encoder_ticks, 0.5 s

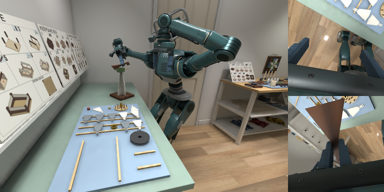R joints 104 55 -82 115 122 -62 -80, 407 -75 1092, 9 70 -71, -60 -53 -60, 13. L joints 141 67 -107 115 -58 109 -129, 331 301 1117, 0 -1 -100, 0 -100 1, 110. Torso joints 336. Base. Camera 752 866 1209, -47 -82 -34, -87 48 4
3231,2670,1119,3356,3432,1345,1136,13,3657,2812,835,3357,1385,3291,578,110,336,0,0,2048

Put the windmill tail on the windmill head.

3050,2730,1260,3122,3688,1149,441,0,3656,2813,834,3358,1384,3290,578,110,337,0,0,2048
